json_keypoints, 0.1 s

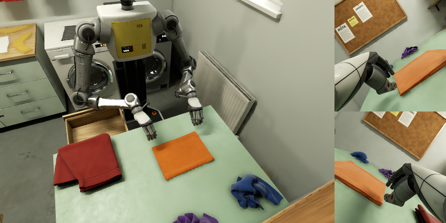R 580 -58 886, 57 11 -81, 81 8 58, 22, tips 15 31 134, 25 69 136, 6 70 135, -11 71 132. L 582 213 885, 57 -12 -81, -81 9 -58, 22, tips 15 -32 134, 25 -70 135, 7 -70 135, -11 -70 132. Base. Camera 1124 -240 1748, -59 29 -75, 39 92 5
{"right": {"points": [511.2, -71.2, 983.6, 562.4, -59.6, 873.7, 596.6, -56.3, 898.1], "thumb": [15.4, 31.2, 133.9], "index": [25.1, 69.3, 135.5], "middle": [6.4, 69.8, 135.0], "ring": [-11.2, 70.5, 131.7]}, "left": {"points": [513.1, 227.0, 982.6, 564.6, 214.4, 872.9, 598.4, 210.7, 897.2], "thumb": [15.4, -31.6, 134.3], "index": [24.8, -69.5, 135.2], "middle": [6.6, -69.8, 135.2], "ring": [-11.2, -69.9, 131.6]}, "base": [0.0, 0.0, 0.000]}

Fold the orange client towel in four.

{"right": {"points": [515.3, -71.6, 981.7, 566.0, -59.9, 871.5, 600.4, -56.7, 895.8], "thumb": [15.5, 31.1, 133.9], "index": [25.3, 69.0, 134.7], "middle": [6.5, 69.4, 135.4], "ring": [-11.2, 70.8, 131.6]}, "left": {"points": [517.2, 226.3, 981.4, 567.6, 214.2, 871.2, 602.0, 210.3, 895.5], "thumb": [15.1, -31.7, 134.3], "index": [24.8, -69.4, 135.2], "middle": [6.7, -69.8, 136.0]}, "base": [31.0, -1.2, -0.003]}
